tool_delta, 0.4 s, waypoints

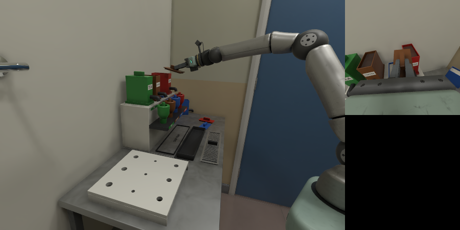R 28 37 972, -85 31 42, 45 2 89, 13. Base. Camera 437, 1 31 95, 100 -3 0

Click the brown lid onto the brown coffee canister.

R522388554512495494487
